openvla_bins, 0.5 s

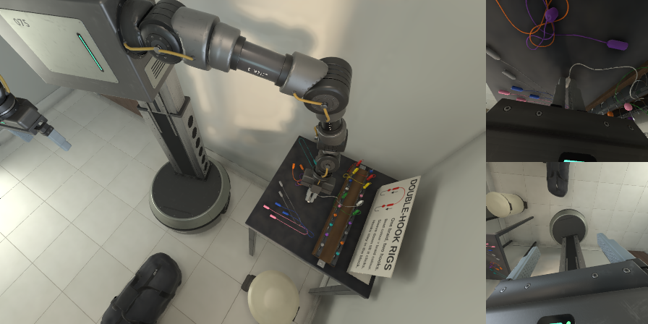R -518 -55 623, 3 49 87, -97 -21 15, 110. L 264 141 932, -11 73 67, 92 33 -22, 8. Base. Camera 1689, -3 -49 -87

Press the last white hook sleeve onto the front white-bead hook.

128 128 128 128 128 128 255 132 112 104 165 171 157 11 128 128 128
